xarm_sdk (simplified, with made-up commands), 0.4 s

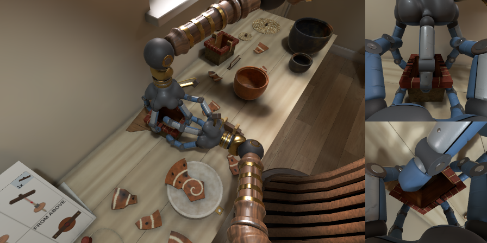R 737 -71 99, 0 0 -100, 22 98 0, 110, tips 0 -63 179, 78 3 178, 0 67 179, -79 3 179. L 694 -59 117, 97 -22 0, -16 -69 70, 145, tips 0 82 179, 81 0 179, 0 -83 178, -83 0 179. Base. Camera 546 334 720, 17 -53 -83, -96 -29 -2
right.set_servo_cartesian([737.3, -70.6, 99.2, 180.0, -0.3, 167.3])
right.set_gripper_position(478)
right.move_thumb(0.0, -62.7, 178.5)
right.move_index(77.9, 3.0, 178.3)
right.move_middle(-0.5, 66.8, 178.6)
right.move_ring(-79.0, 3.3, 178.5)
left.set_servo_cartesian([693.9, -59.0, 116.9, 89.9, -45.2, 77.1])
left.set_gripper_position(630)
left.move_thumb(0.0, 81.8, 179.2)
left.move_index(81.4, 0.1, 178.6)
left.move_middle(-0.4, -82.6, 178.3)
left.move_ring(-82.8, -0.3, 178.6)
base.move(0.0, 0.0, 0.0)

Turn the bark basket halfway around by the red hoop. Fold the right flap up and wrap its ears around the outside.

right.set_servo_cartesian([737.3, -70.6, 99.5, 180.0, -0.2, 167.3])
right.set_gripper_position(412)
right.move_thumb(0.0, -46.9, 175.6)
right.move_index(32.6, 12.4, 169.2)
right.move_middle(0.2, 19.9, 163.6)
right.move_ring(-32.1, 12.2, 169.5)
left.set_servo_cartesian([674.5, -53.9, 116.8, 90.0, -44.7, 77.0])
left.set_gripper_position(690)
left.move_thumb(0.0, 91.8, 179.2)
left.move_index(92.4, 0.1, 179.6)
left.move_middle(-1.3, -91.5, 179.8)
left.move_ring(-90.5, -2.0, 179.6)
base.move(0.0, -0.1, 0.0)
